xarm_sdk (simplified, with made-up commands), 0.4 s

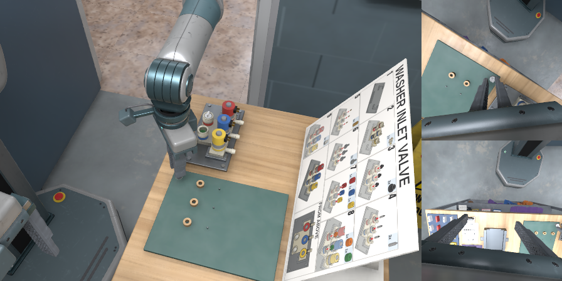R 475 -278 238, 0 0 -100, 0 100 0, 128. L 524 105 49, 0 0 -100, -72 69 0, 18. Camera 777 -346 776, -23 59 -78, 93 36 0
right.set_servo_cartesian([475.3, -278.0, 238.1, 180.0, -0.1, 180.0])
right.set_gripper_position(850)
left.set_servo_cartesian([524.4, 105.1, 49.2, 180.0, -0.2, -134.0])
left.set_gripper_position(118)

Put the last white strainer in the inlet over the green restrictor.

right.set_servo_cartesian([475.4, -277.9, 238.0, 179.9, -0.1, 180.0])
left.set_servo_cartesian([524.1, 107.7, 37.3, 180.2, 0.3, -128.9])
